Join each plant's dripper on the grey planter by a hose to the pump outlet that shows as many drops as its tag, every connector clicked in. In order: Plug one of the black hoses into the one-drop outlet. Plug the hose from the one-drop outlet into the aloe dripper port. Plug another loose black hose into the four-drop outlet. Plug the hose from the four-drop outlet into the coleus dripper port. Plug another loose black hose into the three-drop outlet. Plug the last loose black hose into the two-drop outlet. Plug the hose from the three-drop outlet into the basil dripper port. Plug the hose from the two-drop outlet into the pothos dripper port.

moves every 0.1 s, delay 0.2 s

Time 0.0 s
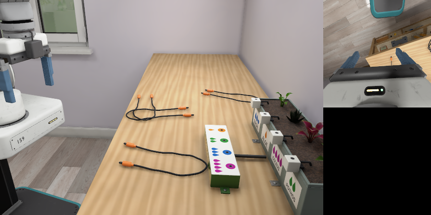C524 R423560400500600499536501593110e363470465

hold
B503500504
B512500513
B523501528
R503501500 B533501544
B540501555
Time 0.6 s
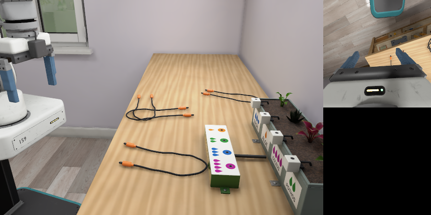C524 R430560401500600499534501594110e368470464

B545502566
R501500501 B546503571
B544503571
B538504565
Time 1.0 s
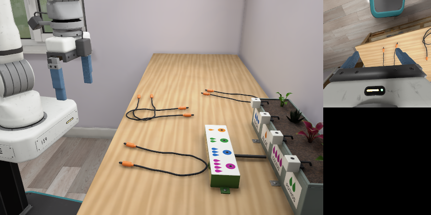C524 R456560406500600499522501598110e387470461

B530505553
B518506535
hold
R498499499
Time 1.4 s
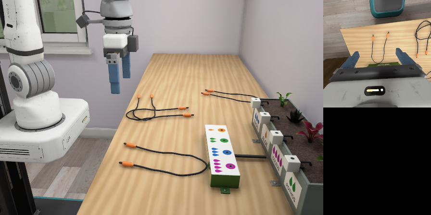C524 R478560416500600499508501600110e401470460

hold
hold
hold
hold
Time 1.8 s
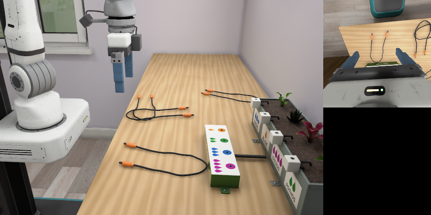C524 R477560416500600499507501600110e401470460

hold
R501500501500500500460 B500500500
R502500504500500500460
R505501509500499500460
R510503516501496500460
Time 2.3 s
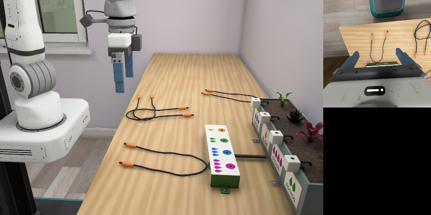C524 R477560416500600499507501600106e401470460

R515505524501492500460
R520507533502485499460
R523508540503479499465
R526510545504475499500
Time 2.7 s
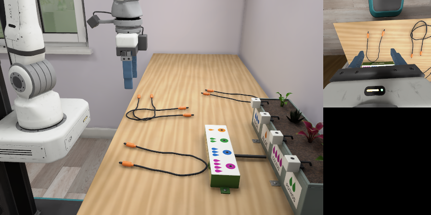C524 R483562425500600500498500600070e403470460

R529511548504473498500
R530512549504473498500
R530512550504473498500
R530513550504474499500
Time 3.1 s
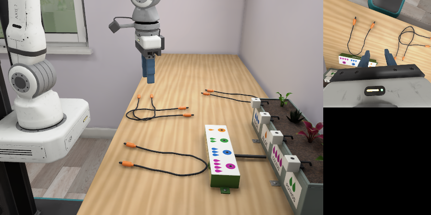C524 R495566445501600505461496592040e411471460

R530514550504475499500
R530514550504475498500
R529514550504475498500
R529515550504475499500
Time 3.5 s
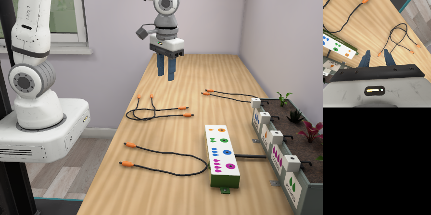C524 R508573467499599510429492570040e425474463

R530516549504476499500
R530516549505476498500
R529516549505475498500
R529518549504474498500
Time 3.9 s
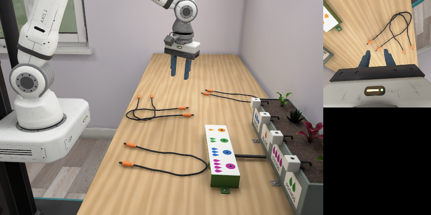C524 R520579489495599514408490539040e441481470

R529519548504474498500
R529519547504473499500
R528520546505472499500
R526522544505472498500
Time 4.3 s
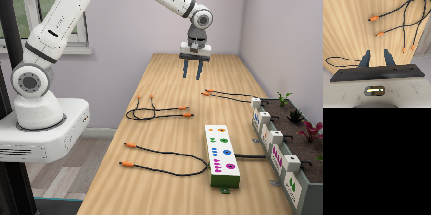C524 R533587510491598517400491500040e457493480

R524521540504473498500
R522521536504472498500
R520522532505472498500
R516520526505474498500
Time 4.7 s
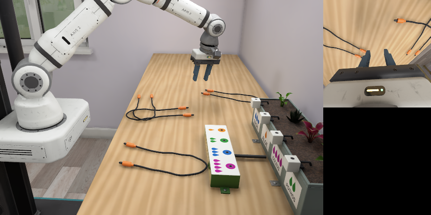C524 R544596529485597518409493458040e471510490

R512519521504476499500
R509518516503480499500
R507518512502484499500
R504514507502490499500
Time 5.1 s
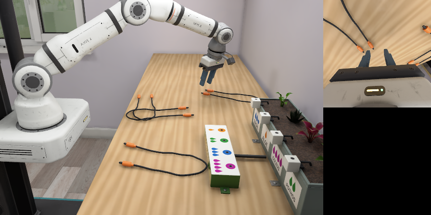C524 R550606539479596516432498427040e479526497

R502511503501496499500
R501505501
R500501501500500500500
R500500500
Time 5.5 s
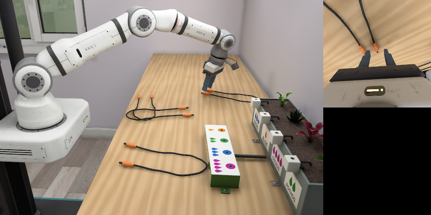C524 R552611542479596515442500419040e481531499

hold
hold
hold
R500501500500498500492
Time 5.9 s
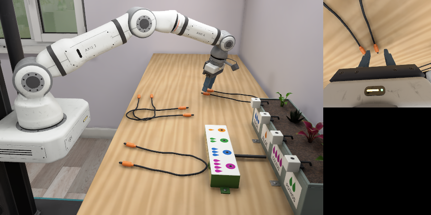C524 R552612542478596515442500419040e481532499

R500503501501495501500
R499505502501493501500
R499505502501493501500
R499504502500494501500
R500505501500495501500
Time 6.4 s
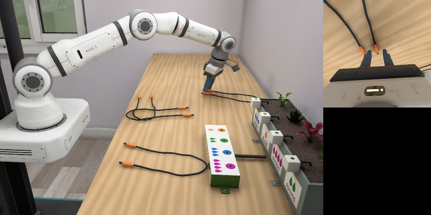C524 R552613543476596514448500414032e482535499

R500505501501496501500
R500505500501497500500
R500506500500498500500
R500505501
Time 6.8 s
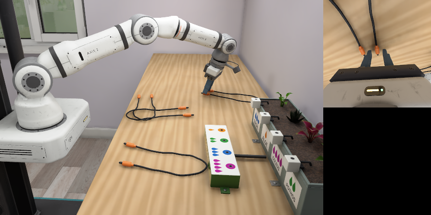C524 R551615543474596513455500411032e483539500

R500504501500499500500
R499503500
R499503500
R500503500
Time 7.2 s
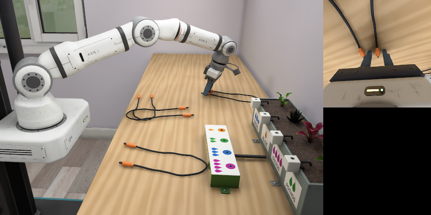C524 R552618543473596513457500410032e483540500

R500503500
R500500500
hold
hold
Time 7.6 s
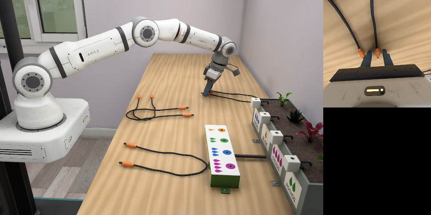C524 R551618543474596513457500410032e483540501

hold
hold
hold
R500500500500500500468
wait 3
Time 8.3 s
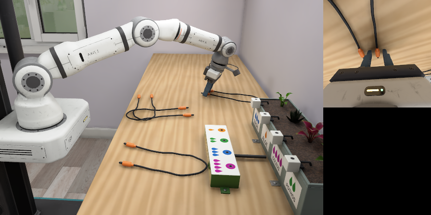C524 R551618543474596513457500410025e483540500

hold
hold
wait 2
R499496499
R498491498499500499500
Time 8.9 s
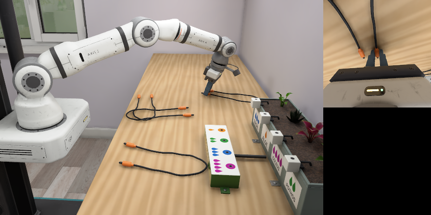C524 R551618543474596513456500410012e483540500

R494484496497501497500
R489480493495502494500
R483479488493503491500
R479479483491503489500
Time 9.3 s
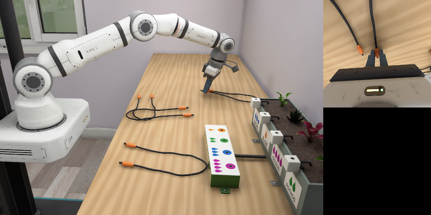C524 R549612542478597509455498411012e479530500

R475480477489503488500
R473481472488504487500
R472482467488504486500
R473483463488504486500
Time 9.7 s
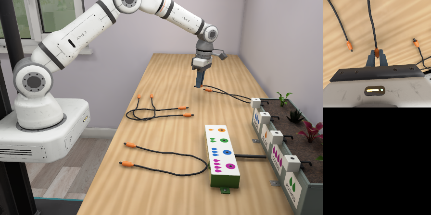C524 R539604532497600495450494414012e465506497

R475485458488504487500
R478487455488504487500
R482489453488505487500
R486490451488505487500
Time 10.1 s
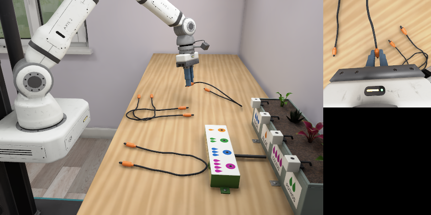C524 R528597515517596478443491418012e448490491

R491492448488504486500
R496493447488504486500
R501494447487505487500
R506496447487505487500
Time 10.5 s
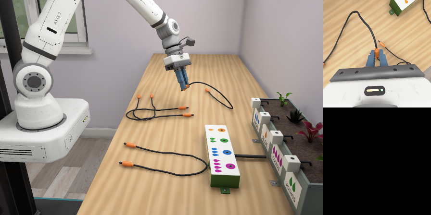C524 R524593493534586461436491424012e439483484

R511497448488505486500
R515498449488505485500
R520500451487504486500
R523501454487504486500
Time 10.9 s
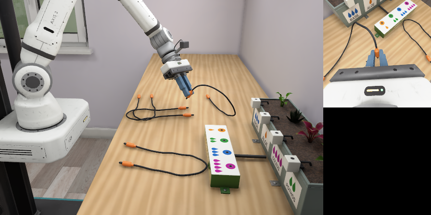C524 R528592470546569445429492430012e441482480

R525503458488505486500
R526504462488505486500
R526504467488504486500
R524505472489504487500
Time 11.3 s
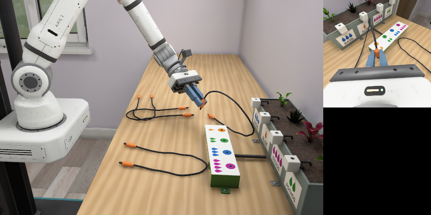C524 R538593452554548431424495436012e452489478

R520507477491503489500
R516508483493502492500
R511507489495502495500
R507506494497501497500
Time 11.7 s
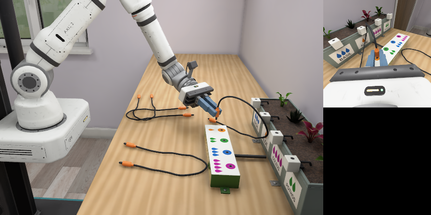C524 R547596442558530424420499440012e464499477

R503503497
hold
hold
hold
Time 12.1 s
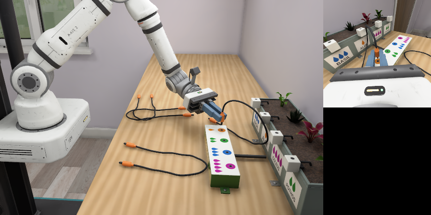C524 R548598440558526423420500440012e467502477

hold
R500502500
R500504500
R500504500
R500504500
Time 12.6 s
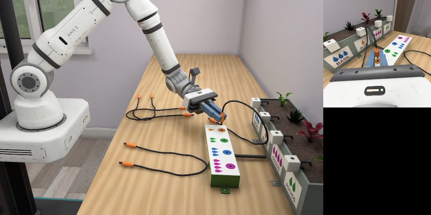C524 R548599440558526423420500440012e468502477

R500504500
R500504500
R500504500
R500504500
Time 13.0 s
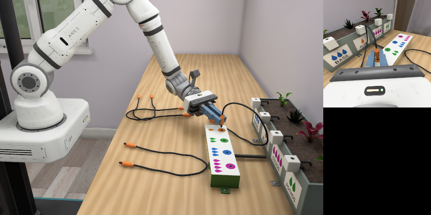C524 R548600440558526423420500440012e469504477

R500505500
R500505500
R500506500501500500500
R500506500501500501500
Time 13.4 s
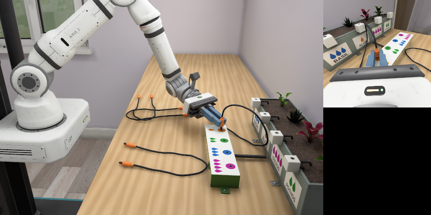C524 R549603440558526423420500440012e470505477

R499507500
hold
hold
hold
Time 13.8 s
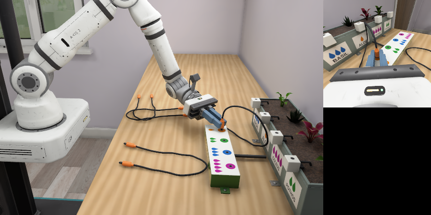C524 R549603440558526423420500440012e471506477

R499503501501500501500
R500500500500500500512
hold
hold
hold
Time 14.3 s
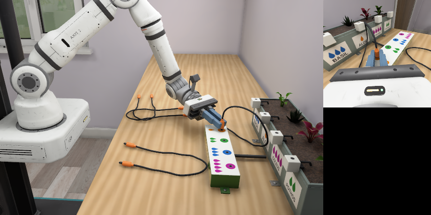C524 R549604440558525422420500440017e471506477

hold
hold
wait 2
R501500499501500501500
R501500498
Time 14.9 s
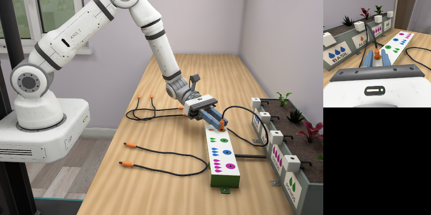C524 R549604440558526423420500440024e471506477

R501500498501500501500
hold
hold
hold
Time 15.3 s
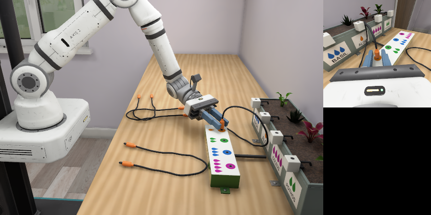C524 R549604440557528423420500440024e471506477

R500500500500500500476
hold
hold
hold
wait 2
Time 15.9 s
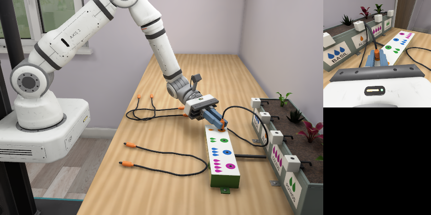C524 R549604440557528423420500440012e471506477

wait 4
R499501500501500500500
R499504500501500501500
R500507500501500501500
R500509500502500502500
R500511500
R499513500
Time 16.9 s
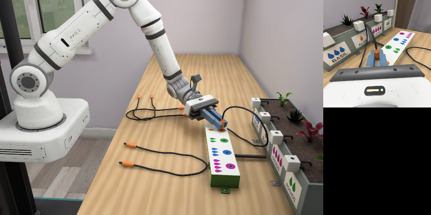C524 R549604440557528423420500440012e471506477

R499515500503500502500
R499517500
R500519500504500504500
R500521500
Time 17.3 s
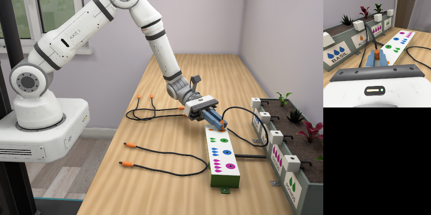C524 R549605439558527423420501440012e472507477

R502502500500500500500
hold
hold
hold
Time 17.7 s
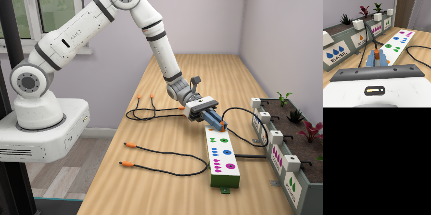C524 R549605439557527422419501441012e472507477

hold
hold
R501497500
R501494500
hold
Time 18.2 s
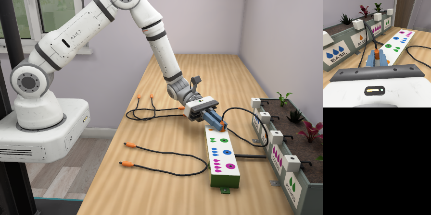C524 R549605439557528423419501441012e472507477

hold
R500495500499500499528
hold
R500496500
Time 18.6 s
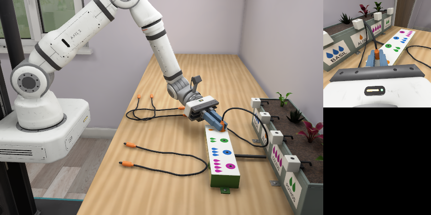C524 R549605439557529423419500441012e471506477

R499500501
R497500504
R493496508
R489493516503500502500
